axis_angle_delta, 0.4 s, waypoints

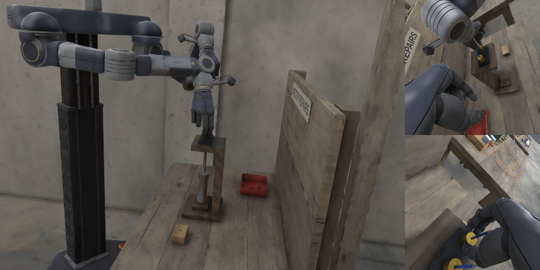R 511 161 305, 0 0 -100, 77 -63 0, 13, tips 14 33 124, 24 60 125, 6 61 125, -10 43 56, -22 41 51. L 313 327 433, 0 0 -100, -86 52 0, 6, tips 15 -32 124, 15 -61 125, 6 -44 74, -9 -40 66, -22 -39 59. Base. Camera 1285 -613 642, -68 67 -30, 68 73 6

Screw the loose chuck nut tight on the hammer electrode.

right position: 0.0 0.0 0.1; rotation: 0.12 0.89 0.44 0.2; gripper: 1.9; thumb: 0.0 -0.3 0.0; index: 0.0 0.3 0.0; middle: 0.0 0.3 0.0; ring: 0.0 -0.1 0.0; little: 0.0 -0.1 0.0
left position: 0.0 0.0 0.0; thumb: 0.0 -0.1 0.0; index: 0.0 0.0 0.0; middle: 0.0 0.0 0.0; ring: 0.0 0.0 0.0; little: 0.0 0.0 0.0
base: 0.0 0.0 0.0
